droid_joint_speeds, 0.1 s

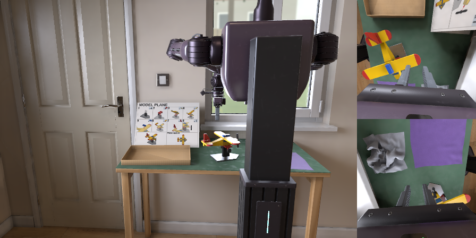R joints 83 21 -93 80 -84 -5 61, 514 -76 211, -1 0 -100, -100 3 1, 30. L joints 97 26 -113 87 -71 7 60, 515 123 211, -1 0 -100, 100 -3 -1, 30. Torso joints 844. Base. Camera -917 231 514, 97 8 -21, 8 -100 -1

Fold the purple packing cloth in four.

[0.00, 0.02, 0.00, 0.02, 0.00, 0.00, 0.00, 0.73, 0.00, -0.01, 0.00, 0.00, -0.01, 0.00, 0.02, 0.73, 0.000, -0.005, -0.019, 0.00]
